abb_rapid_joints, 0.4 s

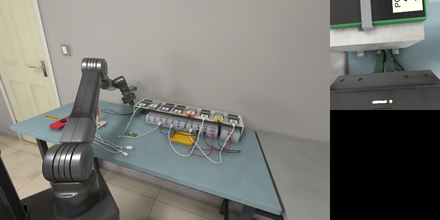R joints -58 62 48 -26 84 120, 534 464 30, 27 -40 -88, -83 -56 0, 4. Torso joints 339. Base. Camera 44 -508 505, 57 72 -40, 80 -60 5
MoveAbsJ [-57.9,61.5,48.0,-26.0,83.6,119.5], vmax, fine, tool0;
g_MoveTo 4.1;
Set_torso [339.1];
Set_base [0.0,0.0,0.0];

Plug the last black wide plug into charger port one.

MoveAbsJ [-58.8,62.7,47.0,-26.6,83.0,118.5], vmax, fine, tool0;
g_MoveTo 7.1;
Set_base [0.2,0.1,0.0];
